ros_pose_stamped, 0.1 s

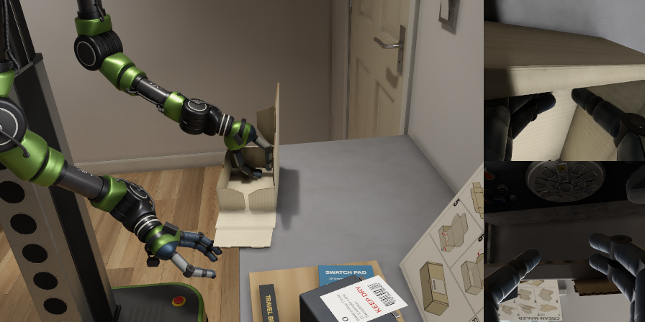R 340 -253 750, 83 -9 -54, 9 100 -4, 48, tips 0 -33 145, 12 32 147, -12 32 147. L 476 55 806, 48 -14 -87, 88 0 48, 14, tips 0 16 146, 12 -15 146, -12 -16 147. Base. Camera 454 -1041 1423, -3 88 -47, 100 -2 -9
right_pose: {position: {x: 0.3397, y: -0.2533, z: 0.7499}, orientation: {x: 0.030, y: 0.878, z: -0.037, w: 0.476}}
right_gripper: {position: 0.0480}
right_thumb: {thumb_x: 0.0000, thumb_y: -0.0329, thumb_z: 0.1454}
right_index: {index_x: 0.0115, index_y: 0.0324, index_z: 0.1466}
right_middle: {middle_x: -0.0115, middle_y: 0.0321, middle_z: 0.1468}
left_pose: {position: {x: 0.4764, y: 0.0550, z: 0.8055}, orientation: {x: 0.694, y: 0.673, z: 0.129, w: 0.223}}
left_gripper: {position: 0.0138}
left_thumb: {thumb_x: 0.0000, thumb_y: 0.0157, thumb_z: 0.1457}
left_index: {index_x: 0.0115, index_y: -0.0148, index_z: 0.1464}
left_middle: {middle_x: -0.0115, middle_y: -0.0156, middle_z: 0.1467}
base: {forward: 0.0000, left: 0.0000, turn_left: 0.000}

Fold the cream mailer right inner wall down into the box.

right_pose: {position: {x: 0.3451, y: -0.2545, z: 0.7749}, orientation: {x: 0.026, y: 0.876, z: -0.032, w: 0.480}}
right_gripper: {position: 0.0412}
right_thumb: {thumb_x: 0.0000, thumb_y: -0.0306, thumb_z: 0.1447}
right_index: {index_x: 0.0115, index_y: 0.0298, index_z: 0.1465}
right_middle: {middle_x: -0.0115, middle_y: 0.0300, middle_z: 0.1462}
left_pose: {position: {x: 0.4741, y: 0.0554, z: 0.7984}, orientation: {x: 0.693, y: 0.674, z: 0.124, w: 0.223}}
left_gripper: {position: 0.0308}
left_thumb: {thumb_x: 0.0000, thumb_y: 0.0154, thumb_z: 0.1452}
left_index: {index_x: 0.0115, index_y: -0.0485, index_z: 0.1513}
left_middle: {middle_x: -0.0115, middle_y: -0.0152, middle_z: 0.1466}
base: {forward: 0.0002, left: 0.0000, turn_left: 0.000}
